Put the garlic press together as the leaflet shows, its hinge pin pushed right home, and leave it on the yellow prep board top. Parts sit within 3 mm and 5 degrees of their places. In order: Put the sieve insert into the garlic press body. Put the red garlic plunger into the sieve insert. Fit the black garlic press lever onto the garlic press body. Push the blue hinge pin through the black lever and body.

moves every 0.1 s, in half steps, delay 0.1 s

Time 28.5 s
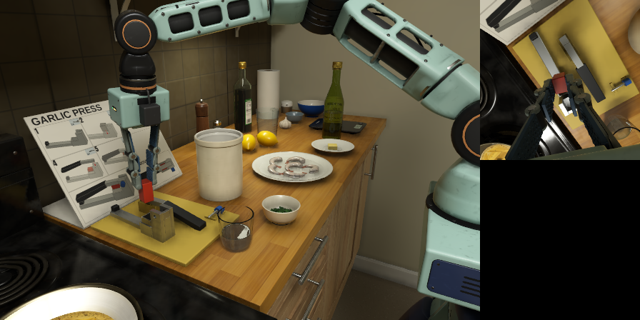C521 R447564407491599509572500570021e537482424

R507512477500472500500
R508516487498486500500
R507514493498494500500
R505510495
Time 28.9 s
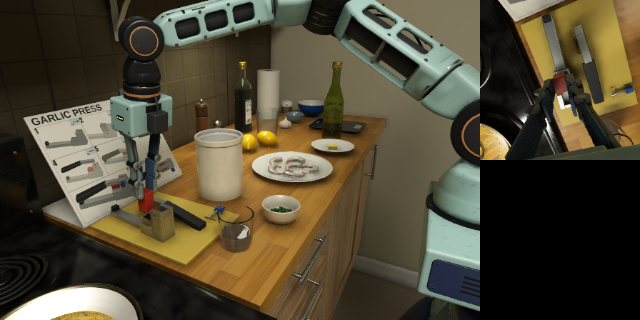C521 R448567402489599507557500582021e538483425

hold
hold
hold
R500502500502500500500
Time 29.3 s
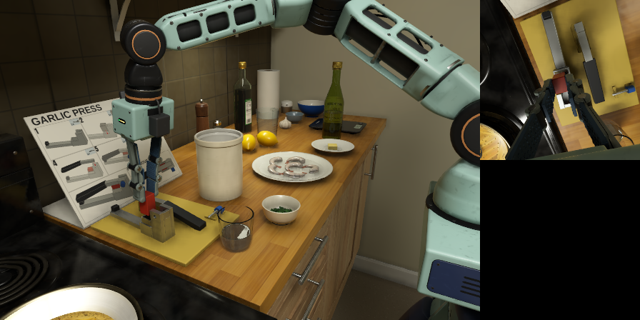C521 R449567402489599507557501582021e538483426

R502504500
R504508499
R506510501502500502500
R504510501
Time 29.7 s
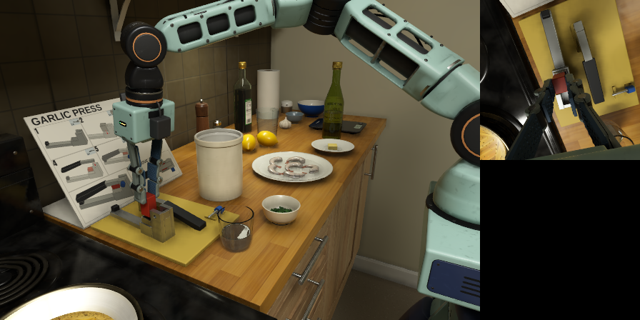C521 R449569402489599508557500582021e538483426

R500508500
R500512500
R500512500
R500510500
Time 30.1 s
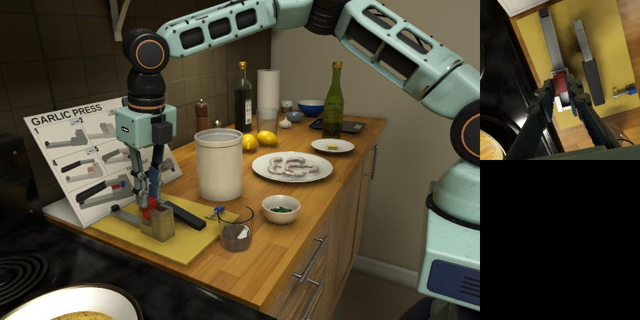C521 R450571402488599509557499582021e538483426

R500510500
R500512500
R500510500
R500510500
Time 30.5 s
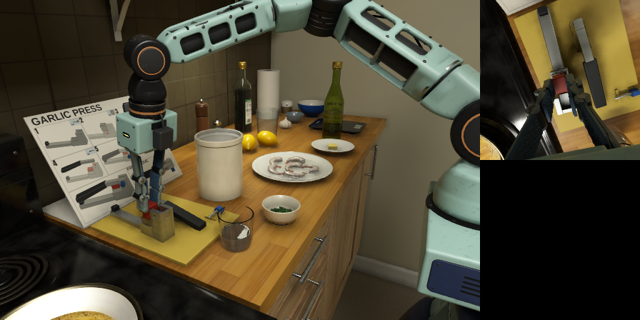C521 R450574402488599509557499582021e538483426

R500510500
R500512500
R500512500
R500510500
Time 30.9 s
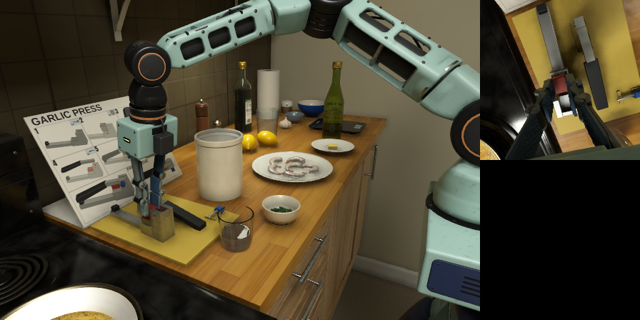C521 R450576402488599509557499582021e537484426

R500510500
R500508500
hold
hold
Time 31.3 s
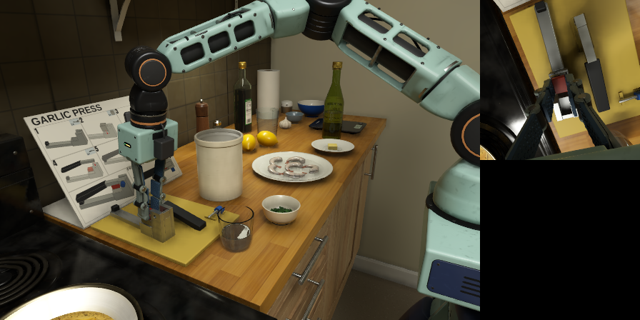C521 R450578402488599509557499582021e537485426

R500500500500500500510
R500500500500500500509
hold
hold
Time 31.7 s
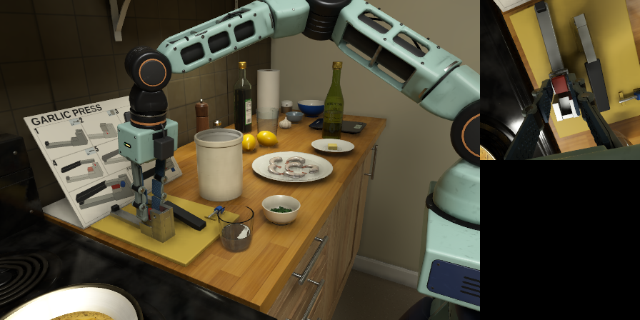C521 R450578402488599509557499582030e537485426

hold
hold
R500478500500502500500
R500456502500508500500
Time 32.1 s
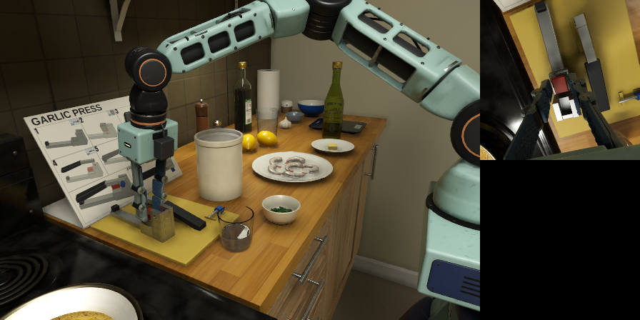C521 R450578402489599509557499582030e537485426

R503444504502526500500
R503448508502544498505e499480476
R501466510504554497500e490490475
R504486512504558497500e484498476
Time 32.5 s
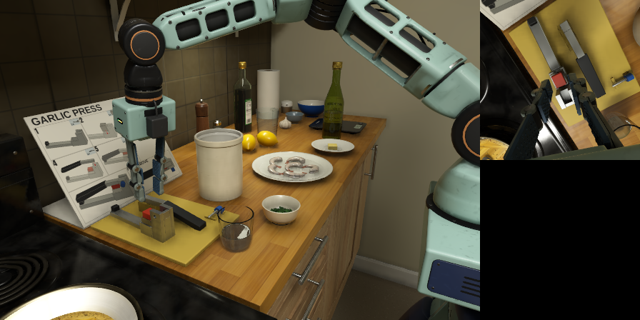C521 R450566403492599512575498566032e538480423

R503498510504556497500
R503500510504558497500
R504500512504558497500
R504500512504556497500
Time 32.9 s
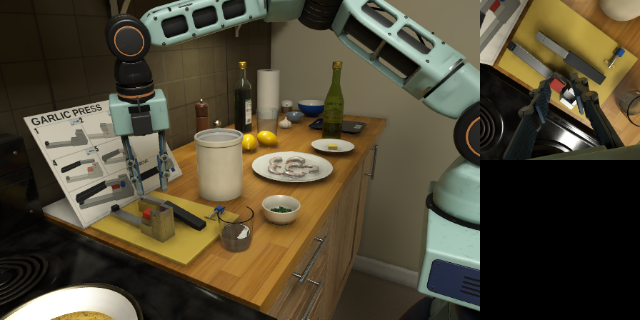C521 R451565406500599517596495527035e534480418

R503500510504556499500
R503500510504556499500
R503500510504556497500
R503502510504558497500
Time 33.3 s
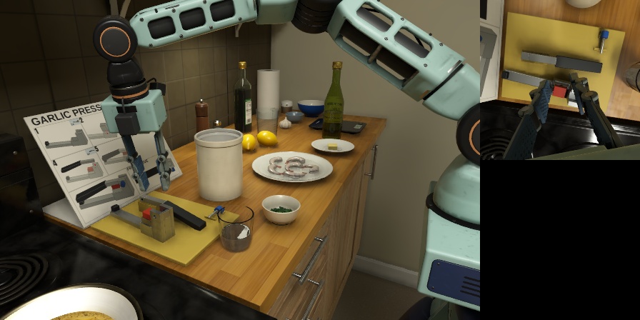C521 R452565408509598518599494484035e531482413

R503502510504556497500e485520494
R505500509504556499500
R503500510504556499500
R503500510504556497500
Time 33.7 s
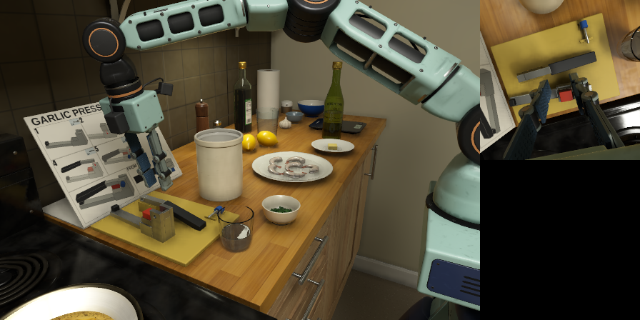C521 R453565410517597515582494443035e527486411

R503500510502556498500
R503500510504558499500
R503502510504556499500
R503502508504556497500
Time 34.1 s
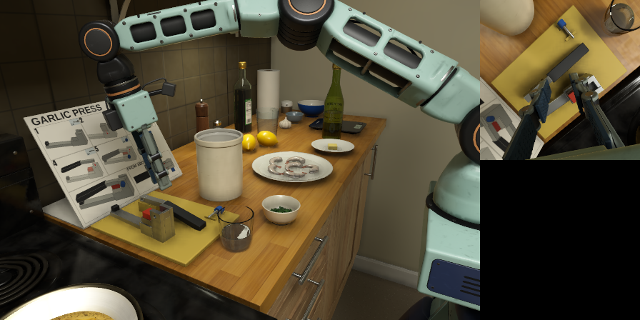C521 R453565412524597508550495414035e524489410

R503500510504556497500
R503500510502556498500
R503500510502556500500
R503500510504556499500
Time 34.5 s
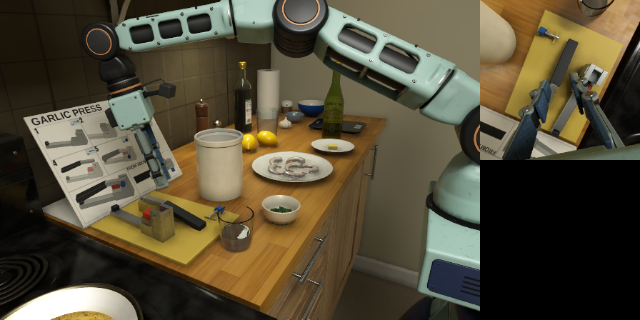C521 R454565414527596499510496401035e523492410

R503500510504558497500e506506513
R503502510504556497500e505508520
R503512510502550500500e509500521
R503522506502544500500
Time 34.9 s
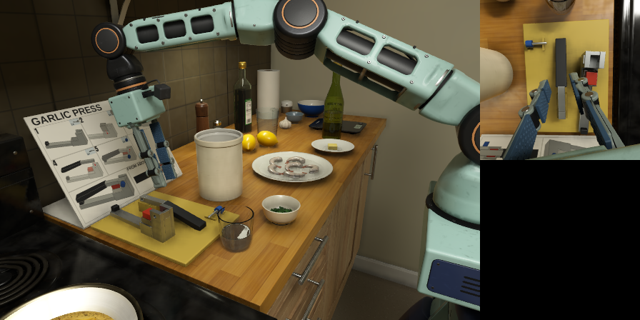C521 R455566416526596491467500406035e523493413

R501526504502530500500
R500528502500512500500
R500522502500504500500
R500512502
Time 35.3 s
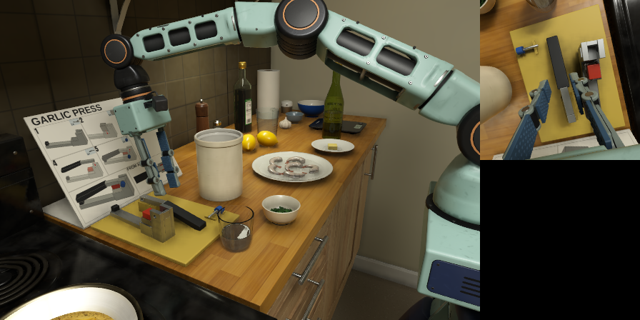C521 R455571417524596487450501413035e525494416

R500504500
hold
R500500500
hold
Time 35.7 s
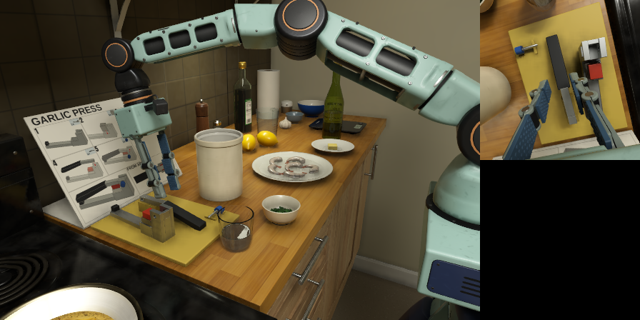C521 R455572417524596487450501414035e524494416

R500502500
R502510498
R505522495
R507530495498498498500
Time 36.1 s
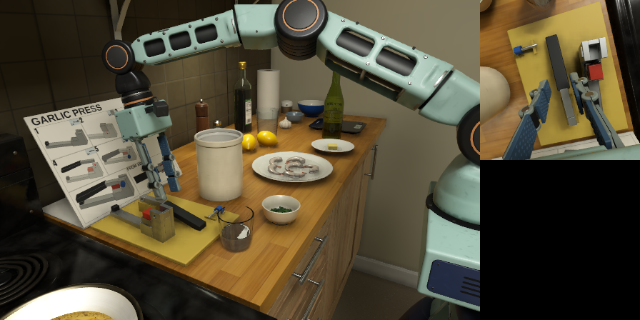C521 R455574416524596487450501413035e525494416

R505534495
R503532495
R501522496
R502514498
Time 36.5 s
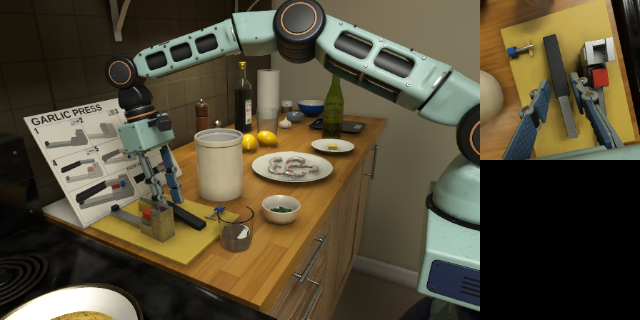C521 R456581415525596486451500413035e524496417

R502510500
hold
hold
R498500500500500500480
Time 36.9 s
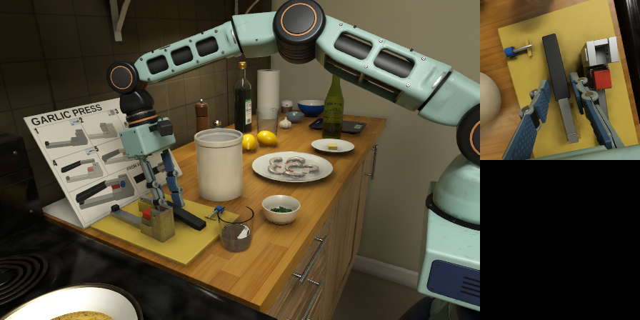C521 R457583415525596486451500413035e524496418

hold
R500500500
hold
hold
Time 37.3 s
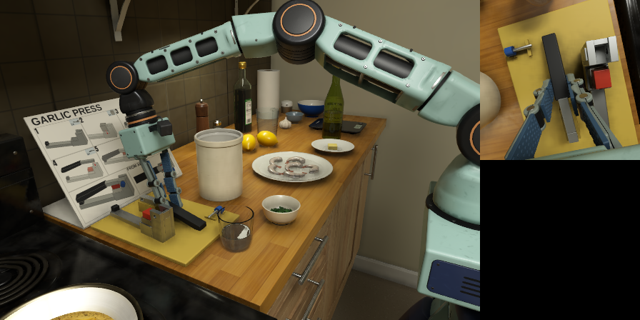C521 R457583415525596486451500413023e524496417

hold
R500478500
R498456498500494502500
R494442499503474504500
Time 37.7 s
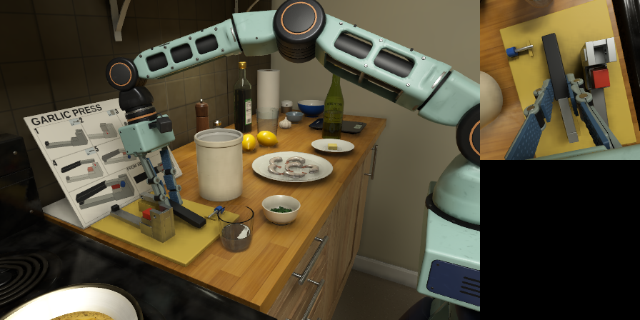C521 R456580415525596486451500413023e524495417

R492444497503456504500
R490462497503448504500
R488482500503444504500
R488494498503444504500
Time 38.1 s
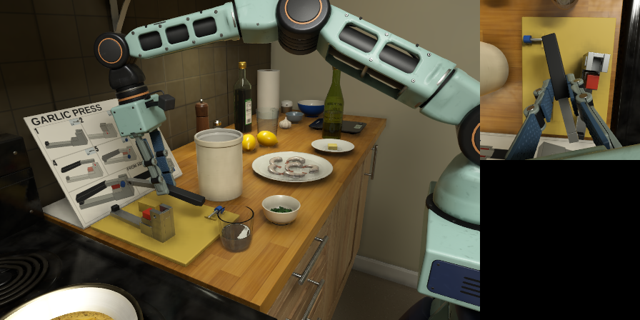C521 R455570415524597496483501401023e525491413

R488500498505444505500e503490495
R489500496505444505500
R490498497503444506500
R488498498503444506500
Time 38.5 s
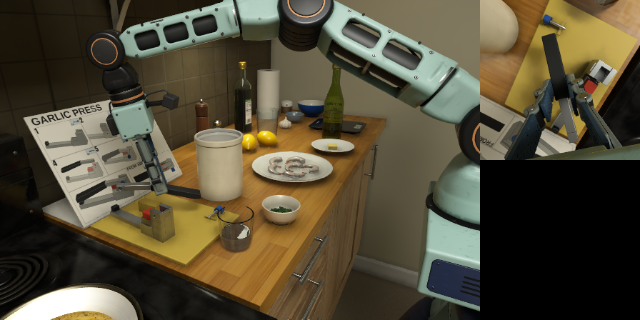C521 R452570414520598509526503403023e525490411

R488498498503444506500
R488498498503446506500
R488500498503444506500
R487500496501444506500
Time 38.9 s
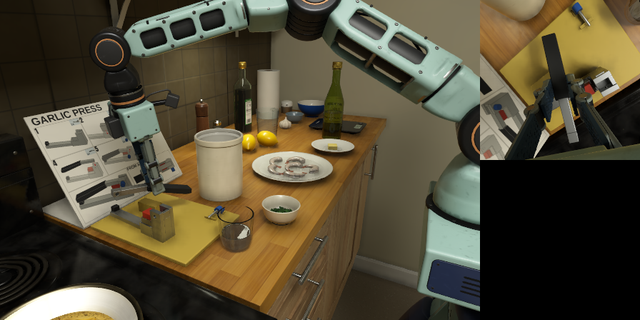C521 R449569414510598517564507423023e527485411

R487498496503444506500e519484517
R490498497503444506500
R490498497503444506500
R487498496503444506500
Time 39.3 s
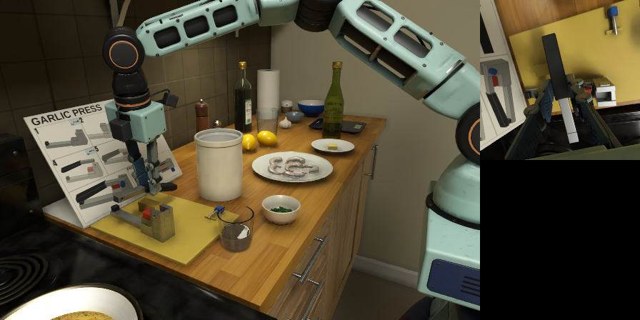C521 R446570413497598521590512457023e532481414

R487500496503444506500
R487500496503446506500
R490498497503444506500
R489498496503444504500
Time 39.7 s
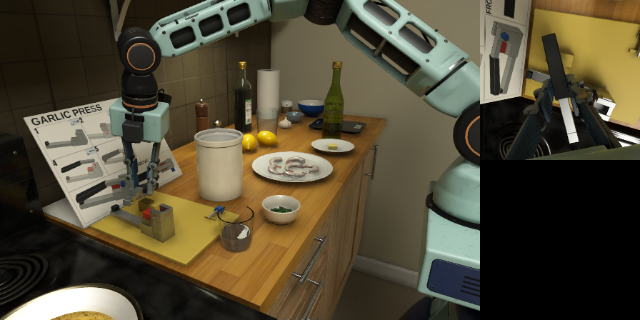C521 R444570412484597519599516499023e536478418

R487500496503444506500e519506534
R487500496501446506500
R490500497501444506500
R489498496503444506500
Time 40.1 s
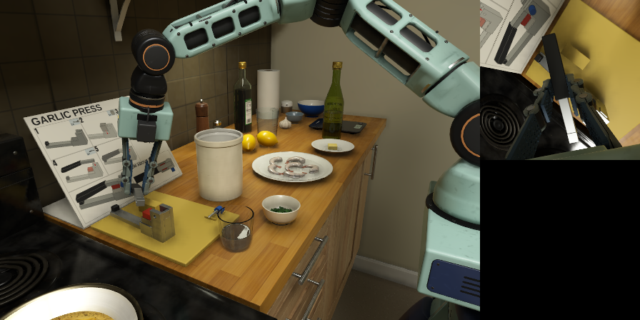C521 R441569412474596511589520541023e541479425

R487500496503446506500
R489500496503450506500
R492500497503456506500
R499500496503470504500
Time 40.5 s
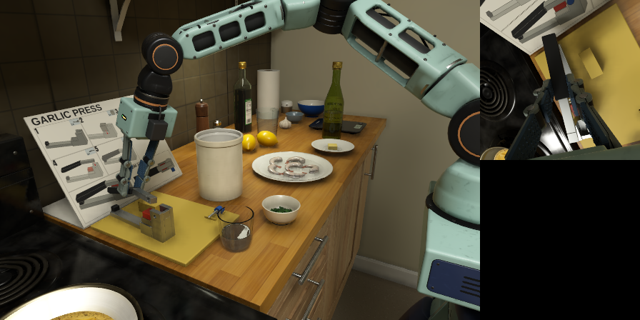C521 R439570411467594501565522572023e543482432

R503502493500482502500
R505504493
R505504495500498500500
R504502497
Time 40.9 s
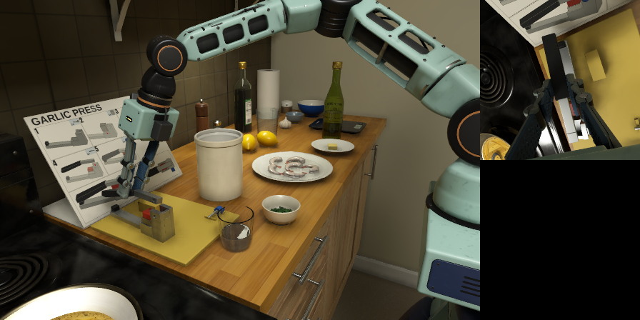C521 R439570410466594498556522580023e545484435

hold
hold
R502502500
R502504500e501506506
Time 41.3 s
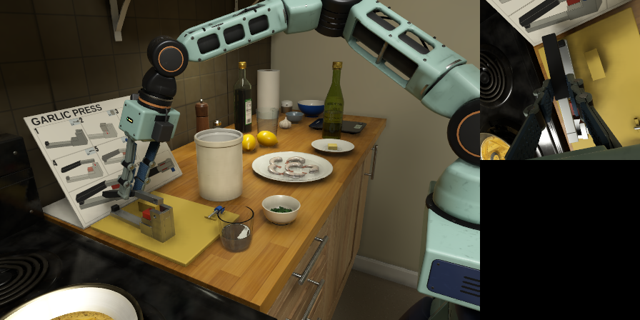C521 R439570409466594498556522580023e545484435

R502506500502500502500
R504508499
R504506499
R502508502500498500500
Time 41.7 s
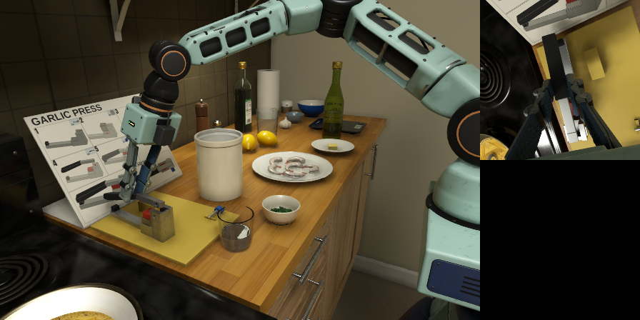C521 R440572409465594499556522580023e545484435

R501506504
R503502504
R502500502506500497500
R500502500517500489500
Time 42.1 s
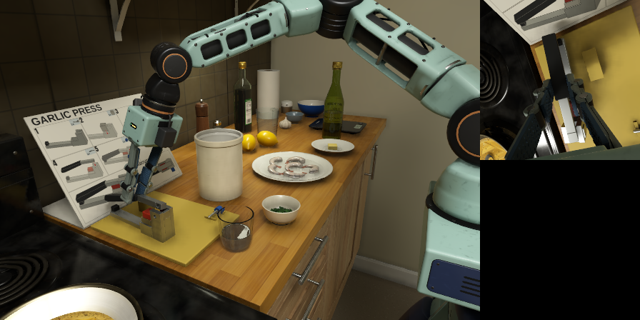C521 R440573410466594499555521581023e546485436

R497506496524500484500
R495506495526500484500
R497506496518500487500
R500508498509500495500
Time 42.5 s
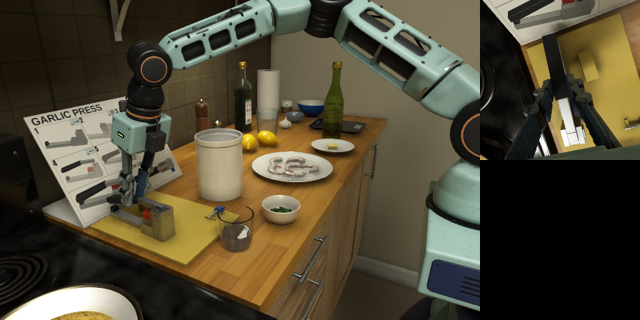C521 R440574409476596514556502583023e538484427

R500510500
R500510500
R502508498
R502506498
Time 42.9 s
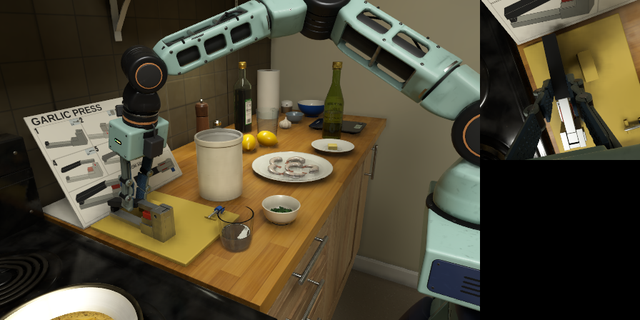C521 R440577409478596517556499583023e535485425

R502502500
hold
hold
R500502500500500500510
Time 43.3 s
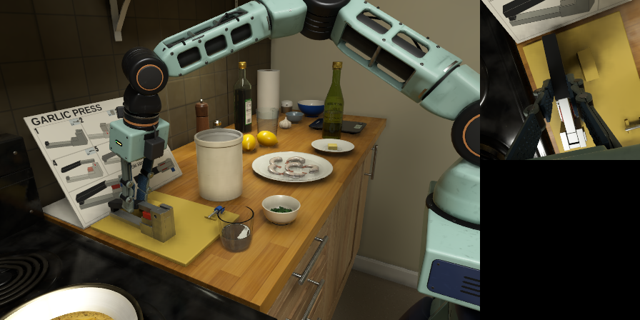C521 R440577409477596516556499583023e535485425

R500502500500500500509
hold
hold
hold
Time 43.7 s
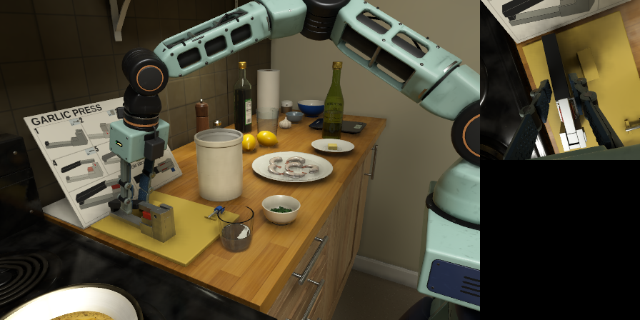C521 R440577409478596516556499583032e535485425

hold
R500478498
R504458499500504500500
R519446505496518499500
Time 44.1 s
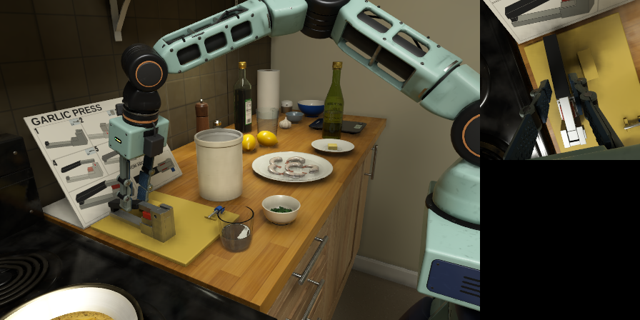C521 R440574409477596516556499583032e536484424

R534446513492534499495e527470502
R545464518490546499500e531472506
R553488518490552497500e529474504
R555500518489554496500e527476504
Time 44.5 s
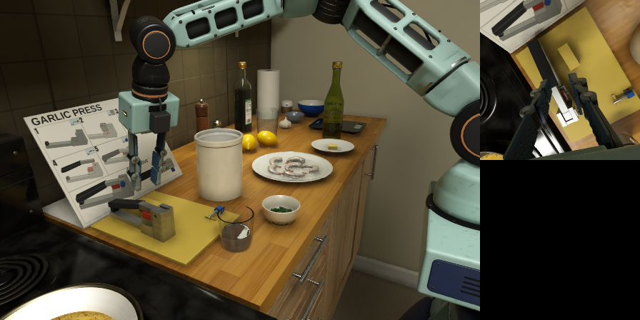C521 R448565411482597516577504564032e542478425

R557500518489554496500
R555500518487552496500
R553500518487552496500
R555502518489552496500
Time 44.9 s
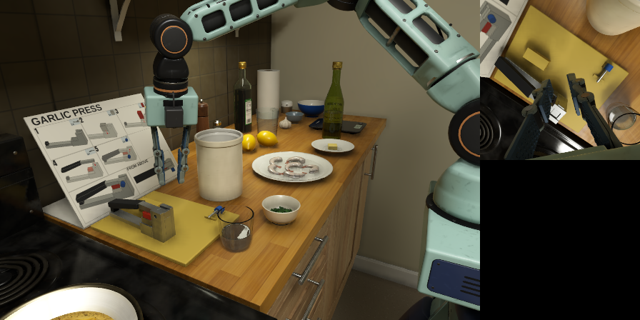C521 R461565415490599513596506527028e549472425

R555500518490554497500
R555500518490556497500
R555500518487554496500
R555502518487552496500e537484507
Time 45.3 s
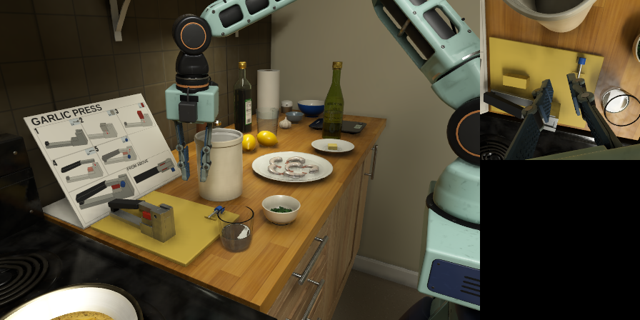C521 R473565419496600508599505485027e556466425

R553508518490550497500e535486507
R540528514492540497500
R527546508493528497500
R515546504496514499500
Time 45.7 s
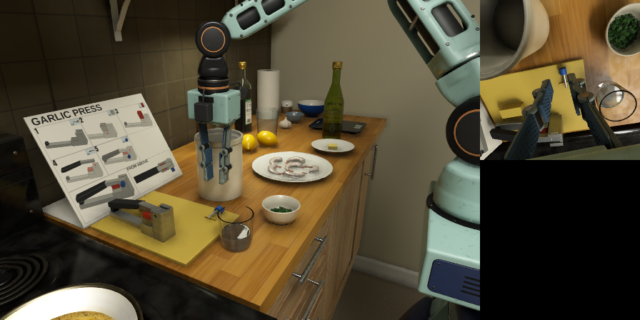C521 R483569422499600501588501453027e563463427

R504532501
R500518500
R500512498
hold
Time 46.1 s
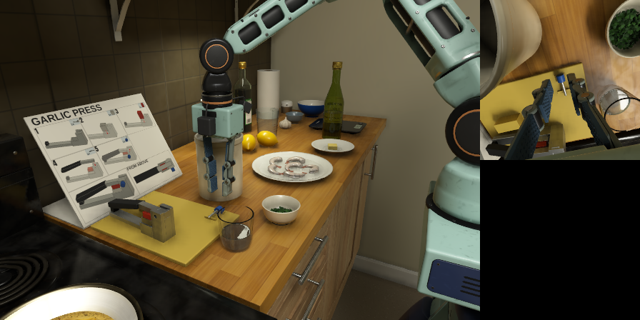C521 R484576423500600500586500449027e562465428

hold
hold
R500510502
R500524502
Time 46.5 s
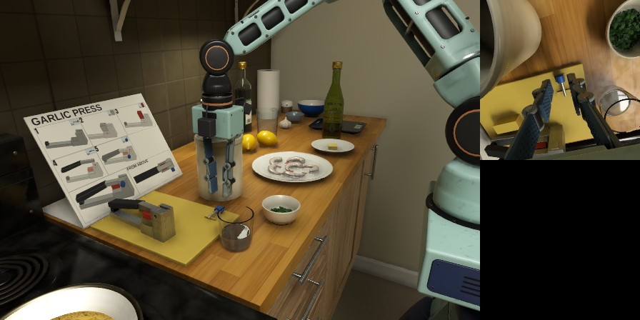C521 R484576423500600500586500450027e562465429

R498534500500500498500
R498536500
R500530500
R502524500502498500500
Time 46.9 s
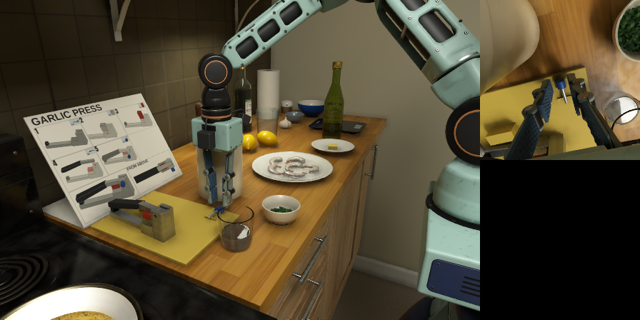C521 R484584423501600500586499450027e559468430

R500516500
R498510500500500500500
R500504500
hold
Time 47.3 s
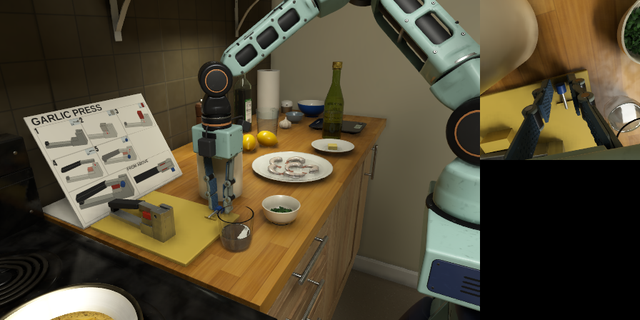C521 R484587423501600500587499450027e557470431

hold
R500500500500500500481
hold
hold
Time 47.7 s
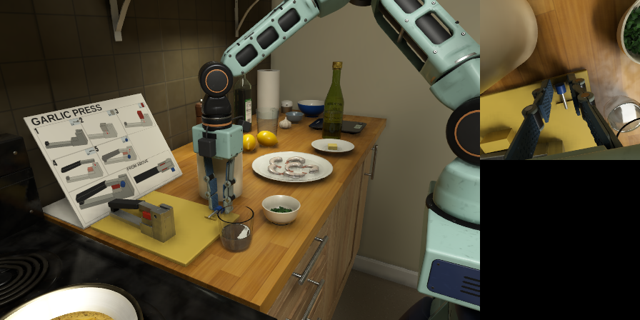C521 R484587423501600500587499450026e557470431

hold
hold
hold
R500500500
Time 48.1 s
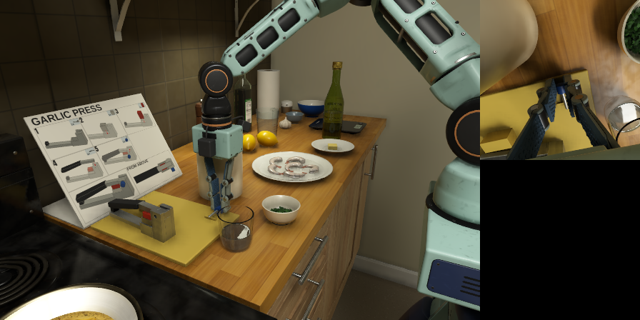C521 R484587423501600500587499450015e557470431

hold
hold
R500480500
R500456498502496500500
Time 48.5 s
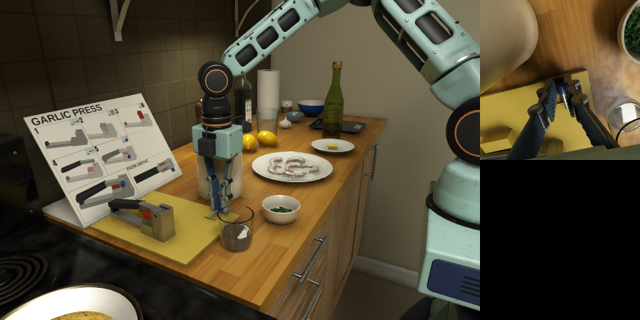C521 R484586423501600500587499450015e557470431

R493430491506484497500e512480482
R486418484511470492500e500482476
R483434478517460489500
R478456473518452487500
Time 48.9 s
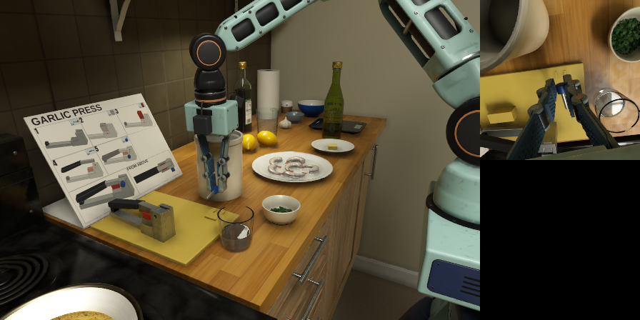C521 R482571421504600507594499465015e559466427

R478476471520450487500
R478488471520450487500
R478494473519450489500
R476496473519448489500
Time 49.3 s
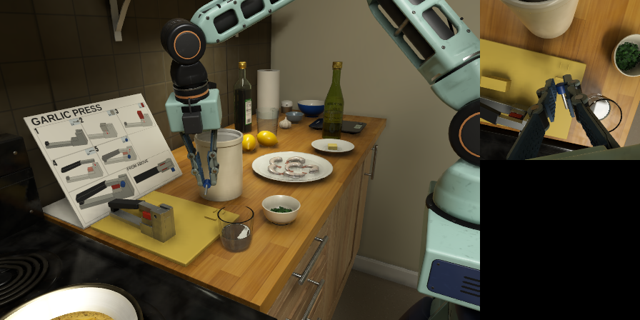C521 R477566414508597523600492502015e552466420

R478500473519448489500
R478500471521450489500e469512478
R478500471521450489500
R478500471518448487500
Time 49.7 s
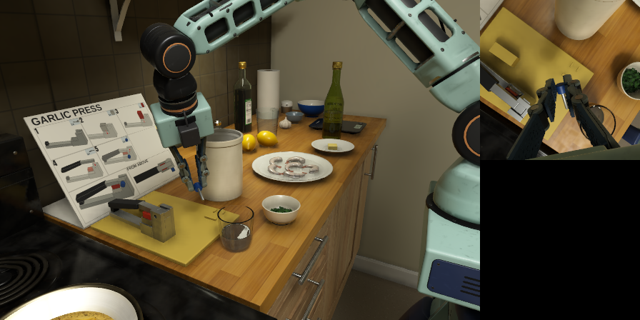C521 R472566408504592540591480537015e545468415

R478500473518450487500
R478500473519450489500
R478500471519450489500
R478500471519450489500
